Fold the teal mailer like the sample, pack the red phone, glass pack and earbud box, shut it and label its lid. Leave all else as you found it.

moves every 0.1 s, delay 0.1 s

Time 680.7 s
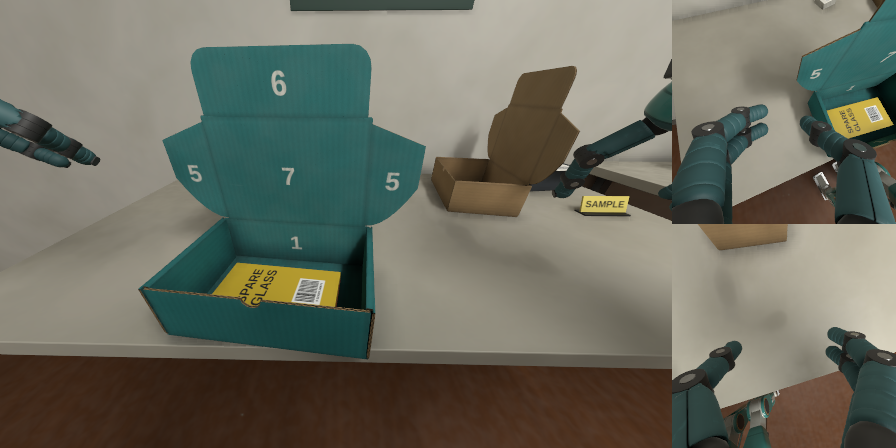C530 R590524314513593535596497471095t500443645i512555646m488556647e634468239 L425512315529574560590500456035t500527646i512474647m488475647e365493225 E500530

B510500521
B518501536
B525501549
R499501502500500500500 B530502560
B534503567
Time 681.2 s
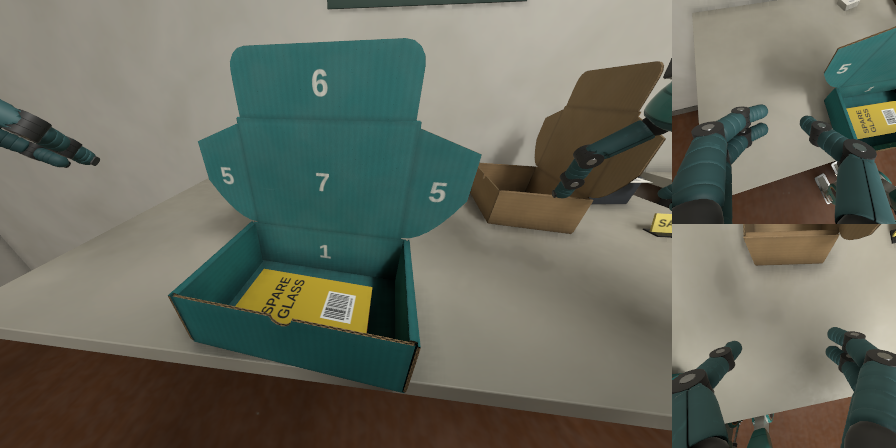C530 R590524314513593535596497471095t500443645i512555646m488556647e635468234 L425512315529574560590500456035t500527646i512474647m488475647e366493226 E500530

B536503571
B536503572
B534503569
B532502564
B527502554
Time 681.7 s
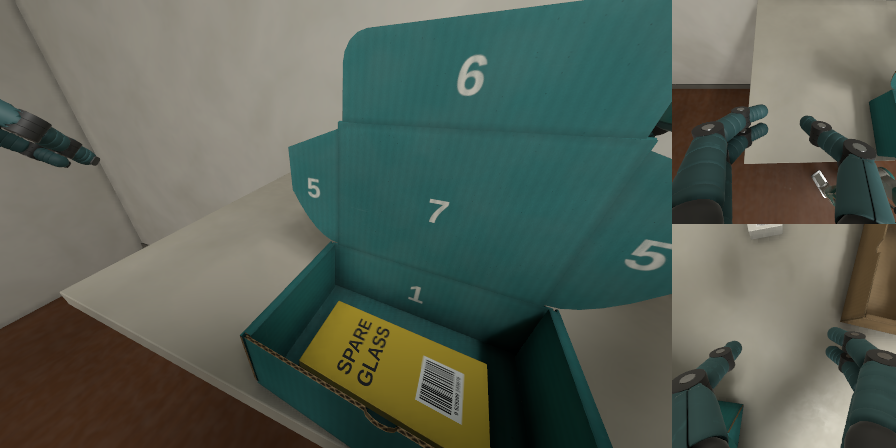C530 R590524314513593535596498471095t500443645i512555646m488556647e635468234 L425512315529574560590500456035t500527646i512474647m488475647e366493226 E500530

B521501543
B514501529
B507500514
hold
hold
